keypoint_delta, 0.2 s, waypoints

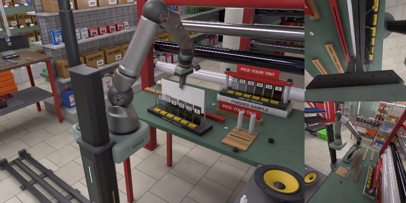R 147 535 1309, -10 99 10, -72 -1 -70, 3. Base. Camera 715, -2 43 90, 100 4 0

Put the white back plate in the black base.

R500513467496500497503500503 B500499500
